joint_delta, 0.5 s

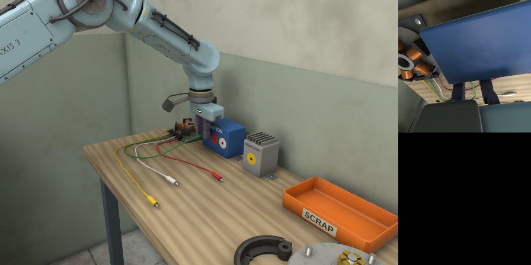R joints -17 56 -10 66 -9 68 -13, 701 132 902, 1 0 -100, 0 -100 0, 21. Torso joints 522. Camera 233 -535 1230, 53 76 -38, 82 -57 1

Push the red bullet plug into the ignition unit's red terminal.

R489436450573534500634500
